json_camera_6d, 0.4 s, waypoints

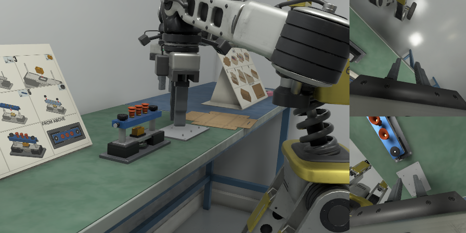R -23 -87 1180, -6 97 22, -73 -19 65, 30. L 5 1 752, -5 97 22, 17 23 -96, 36. Base. Camera 331, 5 -97 -22
{"right": {"position": [-0.023, -0.087, 1.180], "rotation": [-0.677, 0.120, -0.726, -0.733, -0.188, 0.653], "gripper": 0.030}, "left": {"position": [0.005, 0.001, 0.752], "rotation": [0.984, 0.014, 0.175, 0.168, 0.225, -0.960], "gripper": 0.036}, "base": [0.000, 0.000, 0.000]}

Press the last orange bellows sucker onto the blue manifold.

{"right": {"position": [0.021, -0.109, 1.261], "rotation": [-0.677, 0.126, -0.725, -0.734, -0.186, 0.653], "gripper": 0.030}, "left": {"position": [0.005, 0.000, 0.752], "rotation": [0.984, 0.016, 0.176, 0.168, 0.225, -0.960], "gripper": 0.036}, "base": [0.000, 0.000, 0.000]}
